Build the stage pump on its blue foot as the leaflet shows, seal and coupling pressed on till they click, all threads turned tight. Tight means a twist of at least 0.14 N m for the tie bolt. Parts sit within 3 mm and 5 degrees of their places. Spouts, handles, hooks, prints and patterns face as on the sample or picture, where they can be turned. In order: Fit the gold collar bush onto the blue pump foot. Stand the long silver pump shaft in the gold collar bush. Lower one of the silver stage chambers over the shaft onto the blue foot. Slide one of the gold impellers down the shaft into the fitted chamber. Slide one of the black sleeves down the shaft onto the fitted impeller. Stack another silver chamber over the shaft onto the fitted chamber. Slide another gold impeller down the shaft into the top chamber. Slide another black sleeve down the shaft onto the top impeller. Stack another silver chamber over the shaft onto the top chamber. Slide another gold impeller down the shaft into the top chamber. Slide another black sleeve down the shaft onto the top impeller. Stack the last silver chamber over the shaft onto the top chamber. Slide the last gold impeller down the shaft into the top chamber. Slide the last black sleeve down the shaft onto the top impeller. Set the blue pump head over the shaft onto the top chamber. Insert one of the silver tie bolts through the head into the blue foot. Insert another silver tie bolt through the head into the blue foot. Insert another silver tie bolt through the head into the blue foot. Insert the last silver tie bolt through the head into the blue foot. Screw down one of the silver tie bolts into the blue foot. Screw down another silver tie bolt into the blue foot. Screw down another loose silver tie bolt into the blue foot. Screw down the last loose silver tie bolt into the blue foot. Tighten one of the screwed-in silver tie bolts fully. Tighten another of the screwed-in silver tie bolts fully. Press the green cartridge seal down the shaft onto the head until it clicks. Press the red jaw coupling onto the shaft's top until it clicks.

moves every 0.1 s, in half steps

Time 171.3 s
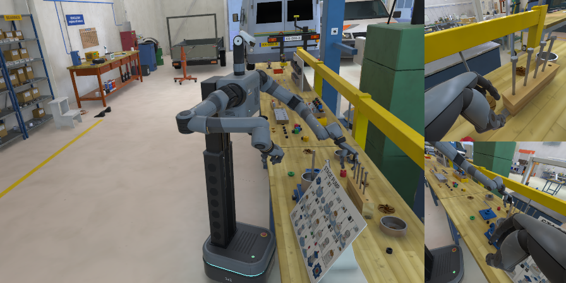C522 R554663575482590539591501542024t517526624i525567625m506567625r487540566e464612584 L673707631480589460407495536014t517476623i525434624m506456575r487460566e622643740

L581544536502470500500t500499500i500499500m500500501r500500501
L575542535502472500500m500500501r500500501
L568536529502476502500t499512503i501486504
L554528522502480500500
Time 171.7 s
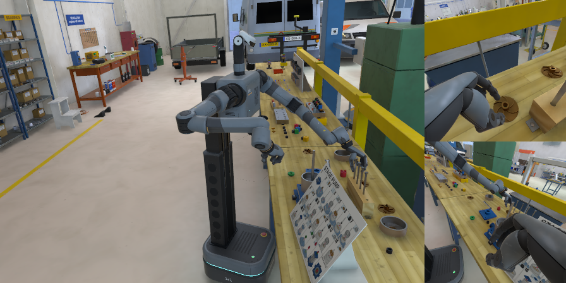C522 R554663575482590539591501542024t517526624i525567625m506567625r487540566e464612584 L689716638486590458402493518016t517476623i526431625m506456575r487460567e620646735

L537518517502486500500
L521510511500492500500
hold
hold
hold
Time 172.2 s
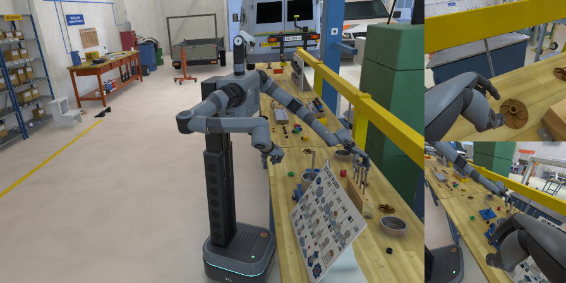C522 R554663575482590539591501542024t517526624i525567625m506567625r487540566e464612584 L693718640488590458401493513017t517477624i526430625m506456575r487460567e620646731

L498504494
L497508486
L494512472502500500500
L491518465
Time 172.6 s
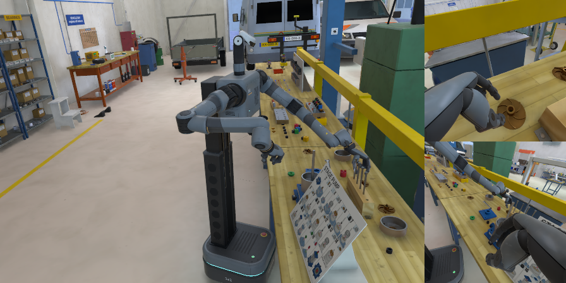C522 R554663575482590539591501542024t517526624i525567625m506567625r487540566e464612584 L692719637488590458401493513017t517477624i526430625m506456575r487460567e619647728

L492522467
L494524476
L497526488
L500524496t500496500i500503500
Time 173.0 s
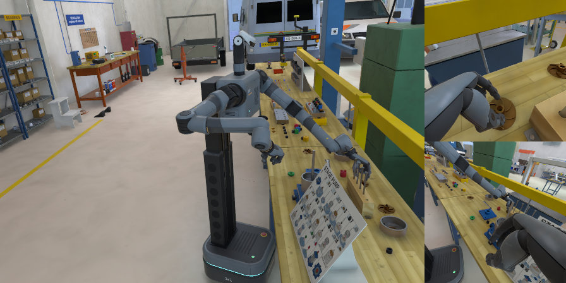C522 R554663574482590539591501542024t517526624i525567625m506567625r487540566e464612584 L690725632488590458401493513017t517477624i526431625m506456575r487460567e616647718

L500518500t500494500i499505500
L500510500t500494500i499505500
L500504500t500495500i499506500
Lt500496500i499506500
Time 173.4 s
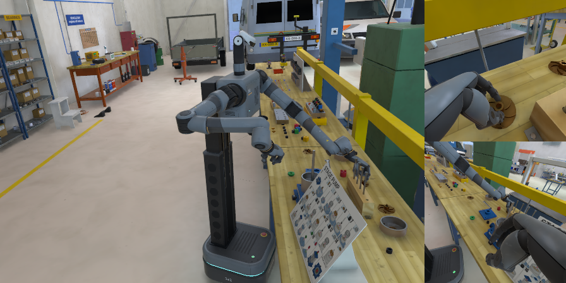C522 R554663575482590539591501542024t517526624i525567625m506567625r487540566e464612584 L691727632488590458401493513009t517471624i525435625m506456575r487460567e615648715

Lt500496500i500501500
Lt501497499i500504499
Lt501493498i499508497m500500497r500500498
Lt501492498i499509497r500500497
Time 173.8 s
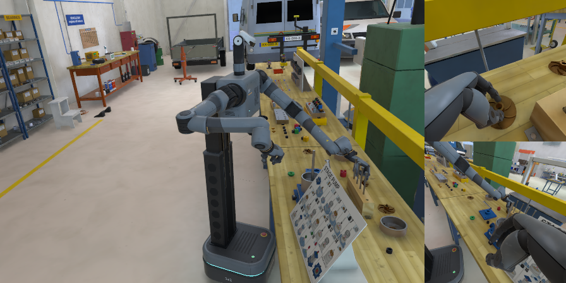C522 R554663575482590539591501542024t517526624i525567625m506567625r487540566e464612584 L691727632488590458401493513007t517470624i525437625m506456573r487460566e615648716

Lt501491498i499510497m500500497
L500498500m500500497r500500497
L500496500m500500497r500500497
L500488500m500500497
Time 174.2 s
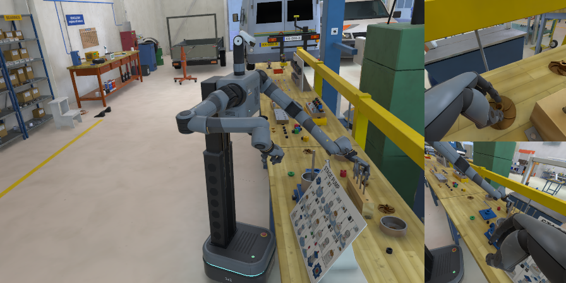C522 R554663575482590539591501542024t517526624i525567625m506567625r487540566e464612584 L691727632488590459401493513006t516470624i525438625m506456570r487460562e615648716

L500476500m500500497r500500497
L500462500e519492535
L500456502m500500497r500499497e521488537
L500462500e516490527
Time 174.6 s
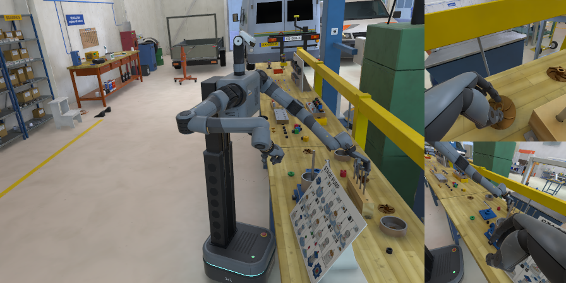C522 R554663575482590539591501542024t517526624i525567625m506567625r487540566e464612584 L691719632489590458401493513006t516470624i525438625m506456566r487459559e618646722

L500474500m500500497r500499498e509494515
L498486498e505496508
L500494500
Lt503491498m500499499r500499499
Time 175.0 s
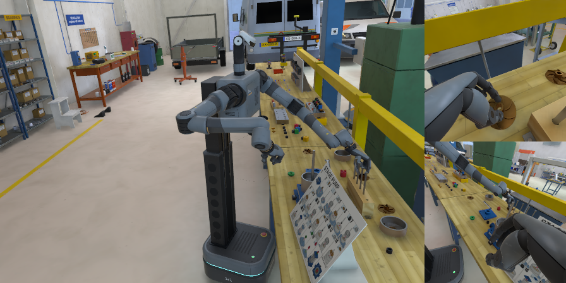C522 R554663575482590539591501542024t517526624i525567625m506567625r487540566e464612584 L691717632488590459401493513006t516470624i525438625m506456564r487459557e619645724

hold
L500498500
L498488500500502500500
L498474500
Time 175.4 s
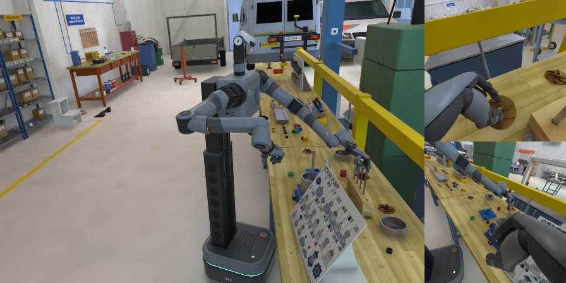C522 R554663575482590539591501542024t517526624i525567625m506567625r487540566e464612584 L691715632488590459401493513007t516470624i525438625m506455564r486458557e620645724

L500452500500506500500
L502430500500510500500
L502410500500512500500
L500398502500512500500e531458536
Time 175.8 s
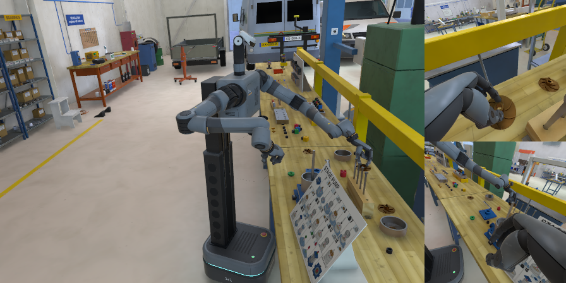C522 R554663575482590539591501542024t517526624i525567625m506567625r487540566e464612584 L691700631486590460402493520007t516470624i525438625m506455564r486458557e624641730

L500394500498512500500e530452532
L500394500498514500500e528452526
L490402497500514502500e522458520
L477412492500514502500e517464517
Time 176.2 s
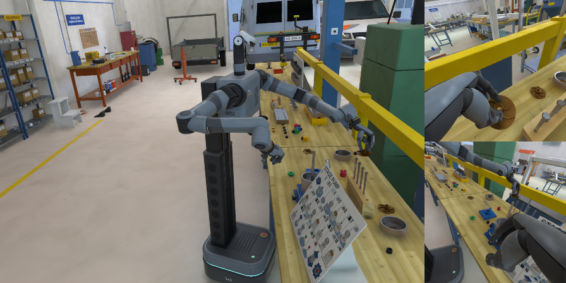C522 R554663575482590539591501542024t517526624i525567625m506567625r487540566e464612584 L689678631481590461405493529007t516470624i525438625m506455564r486458557e629631737

L455430485500514500500e511474517
L436444481500514500500
L418460476500512502500
L408468473500512500500
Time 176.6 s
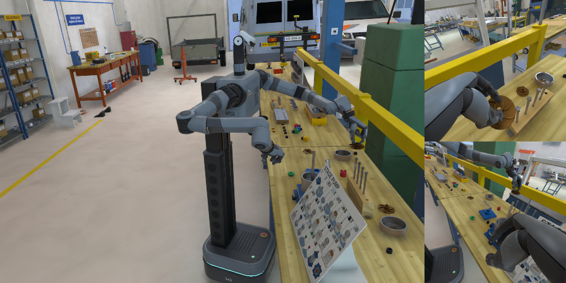C522 R554663575482590539591501542024t517526624i525567625m506567625r487540566e464612584 L674667626478590462408493538007t516470624i525438625m506455564r486458557e631628740

L404472471500514500500
L404470471500514502500
L404470471500514502500
L404470471500514500500e503496486
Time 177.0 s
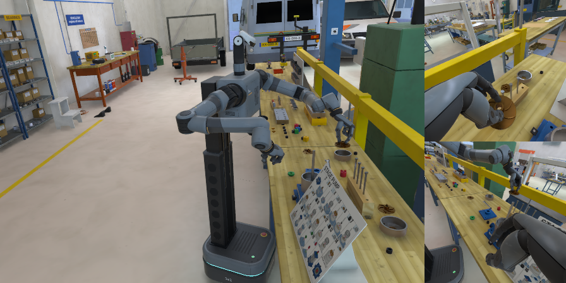C522 R554663575482590539591501542024t517526624i525567625m506567625r487540566e464612584 L654661620474590465412493547007t516470624i525438625m506455564r486458557e630629739

L404470471500514500500e503494482
L406470471500514500500e502496476
L406472471500512500500e500498472
L408476473500512502500e500498468
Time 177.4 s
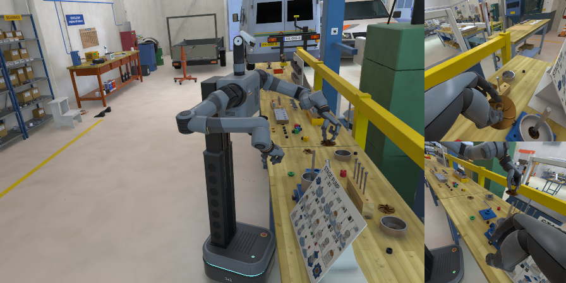C522 R554663575482590539591501542024t517526624i525567625m506567625r487540566e464612584 L633655614472590467417494555007t516470624i525438625m506455564r486458557e631628734

L422484478500512502500
L439492482500510500500
L463502489
L482508495
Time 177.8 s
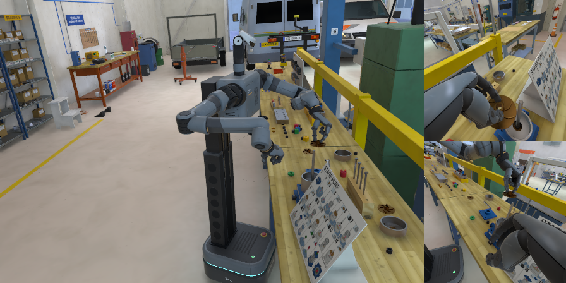C522 R554663574482590539591501542024t517526624i525567625m506567625r487540566e464612584 L622655610470590469420494560007t516470624i525438625m506455564r486458557e630628729

L494506498500502502500
L498500500
hold
hold
